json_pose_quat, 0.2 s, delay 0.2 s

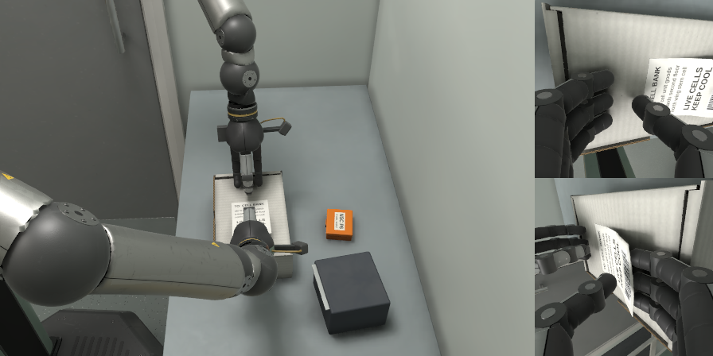R 526 24 103, -9 81 -58, 9 -57 -81, 12, tips 0 -16 145, 23 14 146, 0 14 146, -23 13 147. L 510 161 97, 6 -32 -95, 11 -94 32, 17, tips 0 17 145, 23 -18 148, 0 -18 148, -23 -17 148. Base. Camera 606 -665 932, -5 71 -70, 100 5 -2
{"right": {"position": [0.526, 0.024, 0.103], "rotation": [0.457, -0.887, -0.062, 0.017], "gripper": 0.012, "thumb": [0.000, -0.016, 0.145], "index": [0.023, 0.014, 0.146], "middle": [0.000, 0.014, 0.146], "ring": [-0.023, 0.013, 0.147]}, "left": {"position": [0.510, 0.161, 0.097], "rotation": [0.162, 0.985, 0.058, 0.019], "gripper": 0.017, "thumb": [0.000, 0.017, 0.145], "index": [0.023, -0.018, 0.148], "middle": [0.000, -0.018, 0.148], "ring": [-0.023, -0.017, 0.148]}, "base": [0.000, 0.000, 0.000]}

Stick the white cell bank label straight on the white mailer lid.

{"right": {"position": [0.526, 0.025, 0.098], "rotation": [0.460, -0.886, -0.061, 0.018], "gripper": 0.022, "thumb": [0.000, -0.015, 0.145], "index": [0.023, 0.017, 0.147], "middle": [0.000, 0.024, 0.148], "ring": [-0.023, 0.019, 0.148]}, "left": {"position": [0.514, 0.121, 0.105], "rotation": [0.230, 0.971, 0.058, 0.023], "gripper": 0.015, "index": [0.023, -0.017, 0.147], "middle": [0.000, -0.015, 0.147], "ring": [-0.023, -0.014, 0.147]}}
